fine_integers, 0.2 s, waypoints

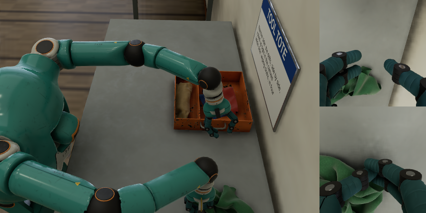R 606 -205 45, -1 -1 -100, -100 1 1, 0, tips 0 -2 143, 12 -3 144, -12 4 145. L 697 34 168, 29 -9 -95, 96 4 29, 30, tips 0 24 145, 12 -23 147, -12 -23 147. Base. Camera 500 -693 1022, -2 70 -71, 100 3 0
60650,-20495,4467,22084,-22218,-1,0,0,-219,14341,1151,-295,14379,-1152,404,14537,69704,3409,16756,19937,20440,2017,3018,0,2413,14543,1151,-2316,14651,-1152,-2315,14650,0,0,0

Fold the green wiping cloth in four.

60213,-20649,6389,22081,-22213,-20,57,0,2321,12596,1152,-2002,13315,-1151,-1760,13258,69694,3415,16696,19940,20444,2012,2991,0,2443,14540,1151,-2287,14643,-1151,-2289,14644,2,1,0
